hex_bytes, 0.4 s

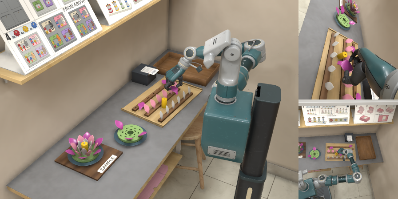R 129 1023 1625, -3 98 18, -87 6 -49, 19, tips 17 23 107, 17 69 108, 6 45 67, -10 41 59, -22 40 54. Base. Camera 1125, 0 56 83, 100 0 0

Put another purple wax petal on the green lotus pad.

8FFB9D79B79974049DD7C800800800800800800800800800800800800800800800800800800
